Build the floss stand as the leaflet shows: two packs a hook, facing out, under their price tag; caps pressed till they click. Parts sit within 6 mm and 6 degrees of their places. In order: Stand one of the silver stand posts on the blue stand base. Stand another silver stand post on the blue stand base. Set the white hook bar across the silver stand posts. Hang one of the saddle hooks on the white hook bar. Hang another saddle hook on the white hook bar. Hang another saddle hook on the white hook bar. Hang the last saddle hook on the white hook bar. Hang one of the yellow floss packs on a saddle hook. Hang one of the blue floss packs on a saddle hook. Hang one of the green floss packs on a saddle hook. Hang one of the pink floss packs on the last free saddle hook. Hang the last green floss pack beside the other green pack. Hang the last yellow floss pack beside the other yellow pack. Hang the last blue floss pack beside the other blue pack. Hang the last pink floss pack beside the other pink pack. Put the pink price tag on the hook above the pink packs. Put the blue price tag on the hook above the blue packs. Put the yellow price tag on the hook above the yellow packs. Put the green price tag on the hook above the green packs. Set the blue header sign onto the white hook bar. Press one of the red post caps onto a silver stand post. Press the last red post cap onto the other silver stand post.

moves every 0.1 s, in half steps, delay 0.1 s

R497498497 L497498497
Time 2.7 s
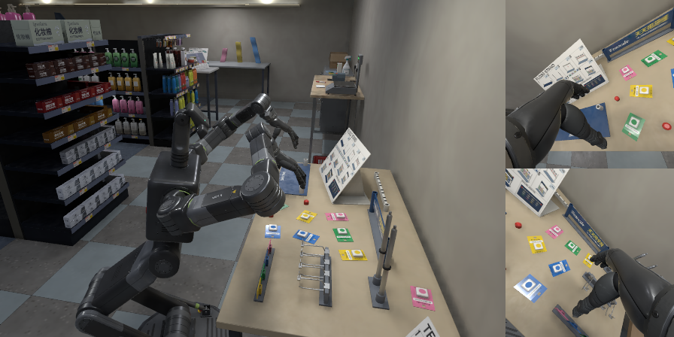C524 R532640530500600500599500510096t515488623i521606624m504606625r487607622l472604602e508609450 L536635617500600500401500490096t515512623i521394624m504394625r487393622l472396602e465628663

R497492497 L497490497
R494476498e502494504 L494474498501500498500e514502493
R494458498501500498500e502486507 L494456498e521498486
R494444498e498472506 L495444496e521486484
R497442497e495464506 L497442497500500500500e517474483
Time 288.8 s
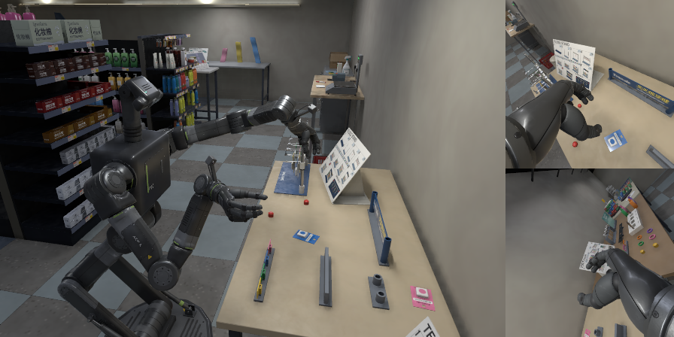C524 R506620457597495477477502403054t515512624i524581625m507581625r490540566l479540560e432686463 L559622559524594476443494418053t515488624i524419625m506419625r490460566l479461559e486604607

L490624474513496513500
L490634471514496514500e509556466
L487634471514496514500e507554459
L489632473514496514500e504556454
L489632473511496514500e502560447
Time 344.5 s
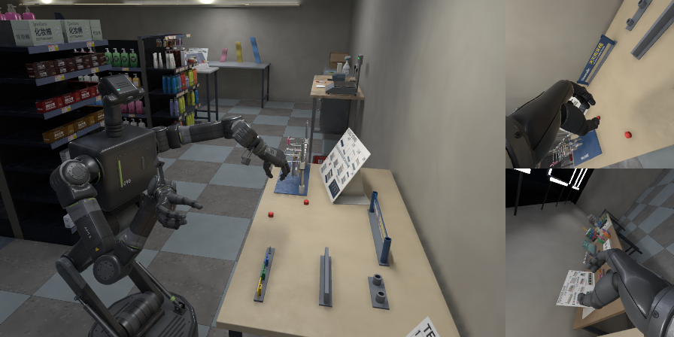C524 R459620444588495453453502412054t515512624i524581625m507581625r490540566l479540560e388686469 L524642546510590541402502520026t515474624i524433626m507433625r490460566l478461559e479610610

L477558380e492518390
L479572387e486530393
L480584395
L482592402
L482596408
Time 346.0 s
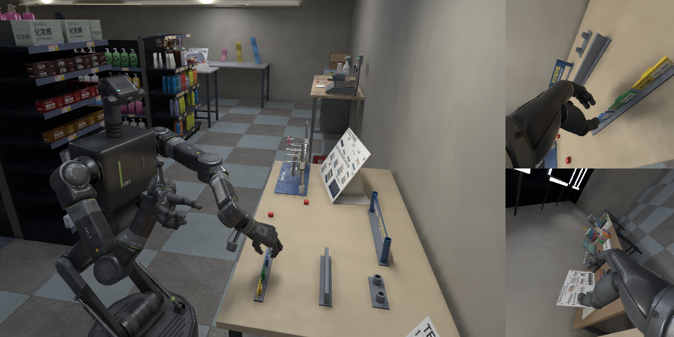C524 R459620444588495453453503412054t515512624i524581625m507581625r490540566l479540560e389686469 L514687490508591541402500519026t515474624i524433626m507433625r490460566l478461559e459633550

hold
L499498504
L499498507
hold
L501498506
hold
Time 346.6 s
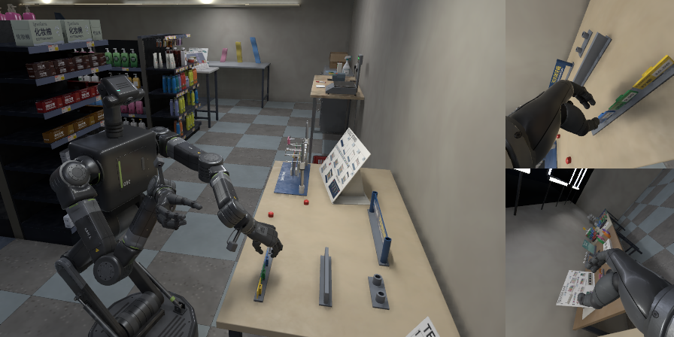C524 R459620444588495453453503412054t515512624i524581625m507581625r490540566l479540560e389686469 L514687491508591541402500519026t515474624i524433626m507433625r490460566l478461559e460633551

hold
L500516510
L500534518e508514512
L502542523e509516515
L502536523e510516513
L500534518500500500500
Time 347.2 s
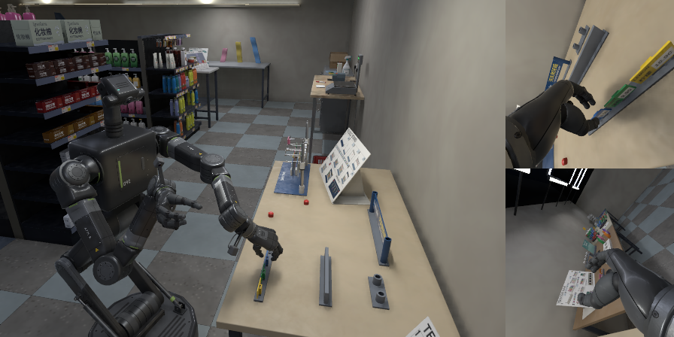C524 R459620444588495453453503412054t515512624i524581625m507581625r490540566l479540560e388686469 L515694494508591541402500519026t515474624i524433626m507433625r490460566l478461559e461635553

L500528516
L501516511
hold
hold
L499498502t500497500i500503500m500503500
Lt500495500i500506500m500505500
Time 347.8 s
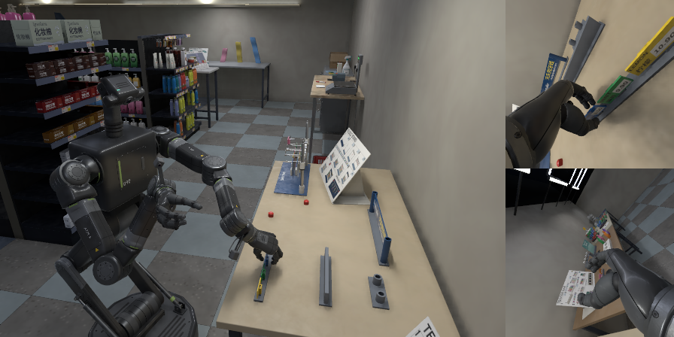C524 R459620444588495453453503412054t515512624i524581625m507581625r490540566l479540560e388686469 L515699496508590542402500519026t515473624i524433626m507433625r490460566l478461559e463638556

Lm500505500
Lt499495500i500506500m500505500
Lt499496500i500506500m500505500
Lt500496500i500506500m500505500
Lt500495500i500506500m500505500
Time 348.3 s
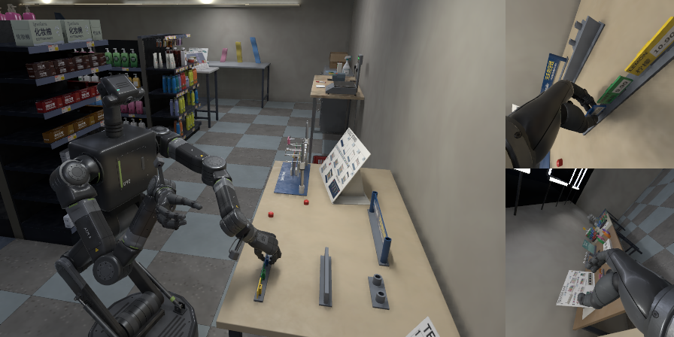C524 R459620444588495453453503412054t515512624i524581625m507581625r490540566l479540560e388686469 L515699496508591542402500519011t515467625i524442626m506440625r490460566l478461559e463639555

Lt500499500i500505500m500505500
Lt500498499i499503499m500501499
Lt501493497i499504498m500502498r500500499l501500499
L497498503t501488496i498505497m499503497r500500497l501500497
Lt501487496i499506498m499505498
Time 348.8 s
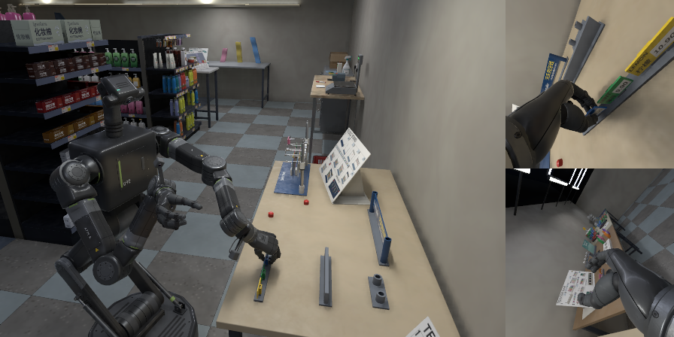C524 R459620444588495453453503412054t515512624i524581625m507581625r490540566l479540560e388686469 L515699496509591542402500519007t515466624i524444626m507443625r490460566l479461559e463639555

Lr500500497
Li499507498r500500497l501499497
hold
Li498507497r500500497
Lr500500497l500500498
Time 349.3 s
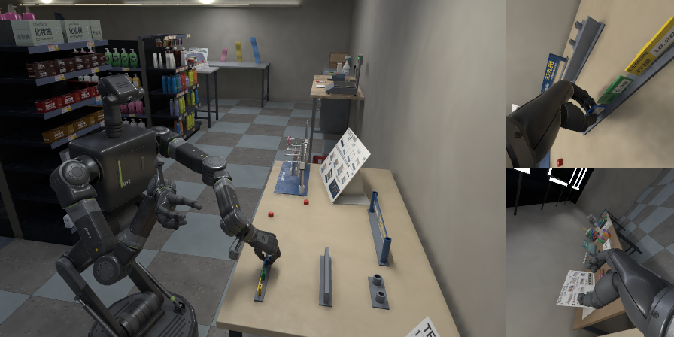C524 R459620444588495453453503412054t515512624i524581625m507581625r490540566l479540560e388686469 L515699496509591542402500519006t515465624i524444626m506443625r490460561l479460555e463639556

hold
L499486502r500499497l500500498
L499466502
L499438504
L501414511500500503500r499499499l500499499
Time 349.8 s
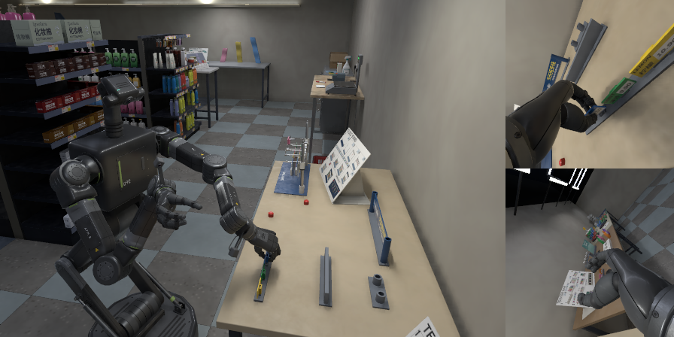C524 R459620444588495453453503412054t515512624i524581625m507581625r490540566l479540560e388686469 L515695496509590542402501519006t515465624i524444626m506443625r490459557l479460552e463637556

L505400532499500507500
L511396563496498515500e548442570
L517396589494496521500r500498499l500499499e553442593
L521396597492496522500e545446594
L520400599492496522500e533454592
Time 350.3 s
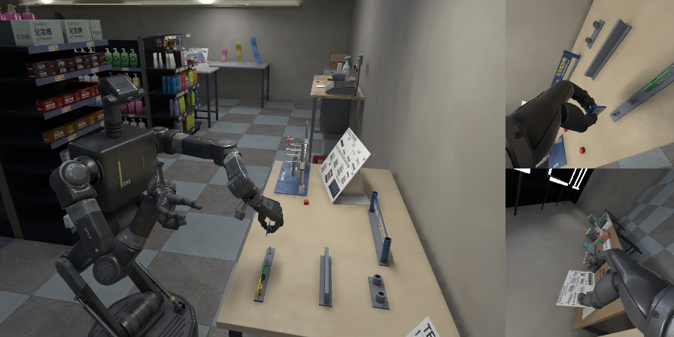C524 R459620444588495453453502412054t515512624i524581625m507581625r490540566l479540560e388686469 L517670509499592539402491518006t514465624i524444626m506443625r490458556l478459551e473624570

L520402605492496522500e526458594
L520416612492496522500e521466595
L522430621492494519500e516476601
L523446627490494515500e509486608
L525464634489494514500e502498618
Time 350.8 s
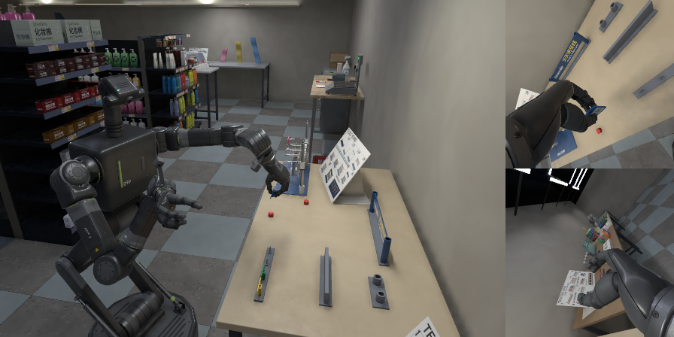C524 R459620444588495453453502412054t515512624i524581625m507581625r490540566l479540560e388686469 L522649537482593531404476516006t514465624i524444626m506443625r490457556l478458550e480615595

L524478638488496511500
L523490640489496507500
L522496637490496502500
L522496637493496499500
L521496636495496496500e464508605
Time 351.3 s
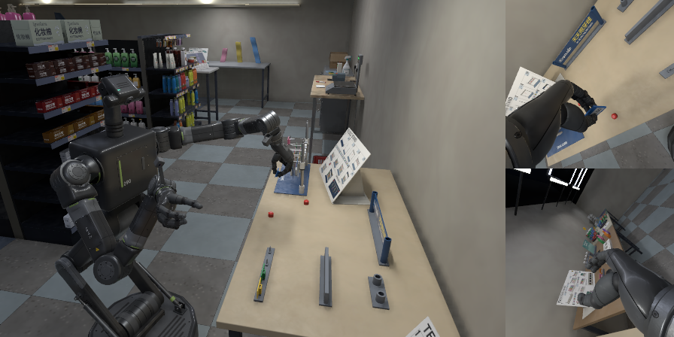C524 R459620445588495453453502412054t515512624i524581625m507581625r490540566l479540560e388686469 L528646571475595521405472515006t514465624i524444626m506443625r490457556l478458550e477617625

Re500500500 L519498635496496492500e459506598
L519496635499498489500e452508593
L519494635500500484500
L519500635504500483500
L519496632506500479500
